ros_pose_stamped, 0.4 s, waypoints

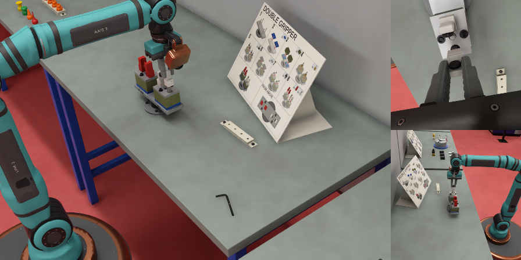R 560 -43 179, 0 0 -100, 100 0 0, 17. Base. Camera -162 -1376 1119, 41 67 -62, 82 -57 -8
pose: {position: {x: 0.5600, y: -0.0427, z: 0.1790}, orientation: {x: 0.707, y: 0.708, z: 0.000, w: 0.001}}
gripper: {position: 0.0170}
base: {forward: 0.0000, left: 0.0000, turn_left: 0.000}

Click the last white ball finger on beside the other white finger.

pose: {position: {x: 0.5584, y: -0.0415, z: 0.1710}, orientation: {x: 0.706, y: 0.708, z: 0.000, w: 0.001}}
gripper: {position: 0.0000}
base: {forward: 0.0007, left: -0.0005, turn_left: 0.000}
